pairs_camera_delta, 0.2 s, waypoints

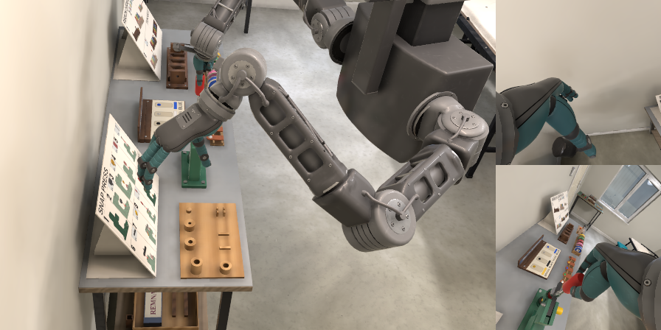R -148 -267 1733, -13 75 65, 2 -66 75, 12, tips 14 28 124, 15 67 125, 6 44 70, -10 40 62. L -129 5 1006, -12 75 65, 90 -20 39, 96, tips 15 12 123, 21 -106 124, 4 -106 125, -13 -107 122. Base. Camera 1319, 12 -75 -65

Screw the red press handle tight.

R: position x=+0 y=+0 z=+0 rotation rx=+0.0 ry=+2.8 rz=+2.1 grip=+3 thumb thumb_x=+1 thumb_y=-4 thumb_z=+0 index index_x=+0 index_y=+3 index_z=+0 middle middle_x=+0 middle_y=+0 middle_z=+2 ring ring_x=+0 ring_y=+0 ring_z=+2
